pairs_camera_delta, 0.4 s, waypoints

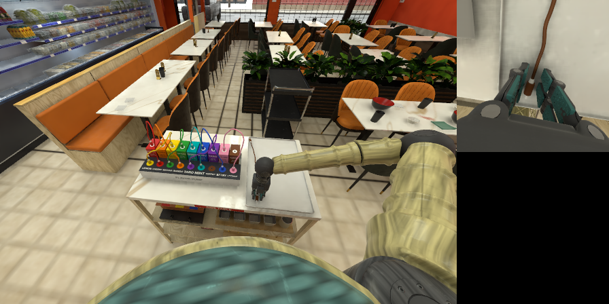R 156 224 846, 0 69 72, 98 14 -14, 27. Base. Head -11 46. Camera 1686, 0 -70 -72

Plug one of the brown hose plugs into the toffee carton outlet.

position x=-1 y=+1 z=+1 grip=-10 | base forward=+0 left=+0 turn_left=+0.0
